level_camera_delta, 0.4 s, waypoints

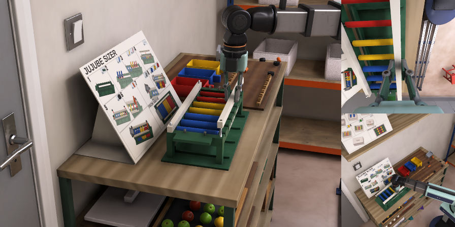R 176 540 1339, 0 100 0, 96 0 -28, 14. Base. Camera 1526, 0 41 91, 100 1 0

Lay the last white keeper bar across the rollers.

R501523501500500500486 B500500500
